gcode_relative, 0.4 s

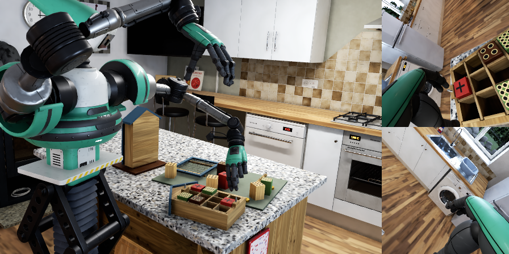R 430 7 526, 0 0 -100, 100 0 0, 96, tips 15 -12 123, 21 106 124, 4 106 125, -13 107 122, -28 104 102. L 412 342 120, 23 0 -97, -20 98 -5, 63, tips 15 -8 125, 24 -85 126, 7 -85 125, -10 -41 60, -22 -40 54. Base. Camera 797 -815 608, -43 87 -23, 89 45 5

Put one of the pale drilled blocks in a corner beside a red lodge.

T2 G91 G1 X14.3 Y65.5 Z2.9 A-1.0 B5.2 C14.6 S64.9
T2 M100 (ring) 0.1 0.0 1.0
T2 M100 (little) 0.8 0.7 2.3
